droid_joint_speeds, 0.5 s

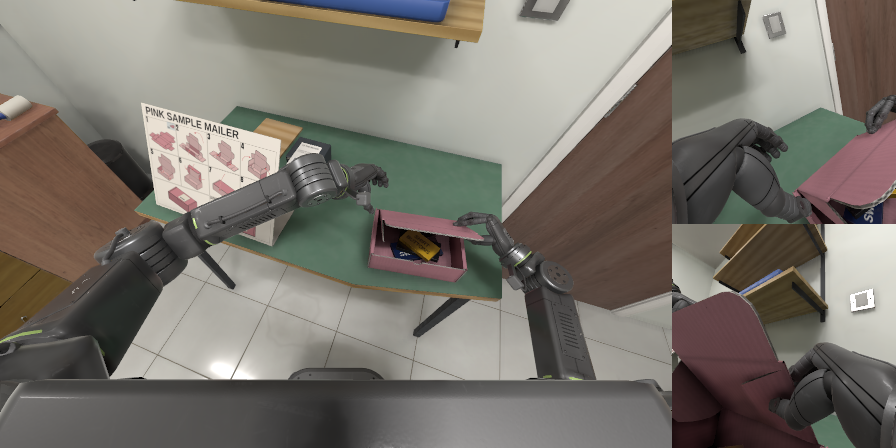R joints -10 25 17 89 123 -54 -62, 466 -295 918, 45 78 -44, 72 -2 69, 1, tips 13 28 103, 18 42 105, 5 42 104, -11 42 101, -23 40 92. L joints 51 23 -66 107 35 -55 57, 493 -92 995, -1 -45 -89, -88 43 -21, 59, tips 13 -4 104, 18 -75 106, 3 -75 105, -10 -75 102, -23 -74 92. Torso joints 781. Base. Head 0 56. Camera 121 -1 1439, 56 0 -83, 0 -100 0

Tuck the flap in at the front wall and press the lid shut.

[0.00, 0.00, 0.00, 0.00, 0.00, 0.00, 0.00, 0.99, 0.000, 0.000, 0.000, 0.000, 0.000, 0.000, -0.001, 0.005, 0.003, 0.000, 0.000, 0.000, -0.002, 0.000, -0.001, 0.57, -0.50, -0.49, -0.23, -0.04, -0.69, 0.84, 0.27, 0.000, 0.000, 0.000, 0.000, 0.000, 0.000, 0.000, 0.000, 0.000, 0.000, 0.000, 0.000, 0.000, 0.000, 0.000, -0.001, 0.000, 0.000, 0.000, 0.00, 0.00]
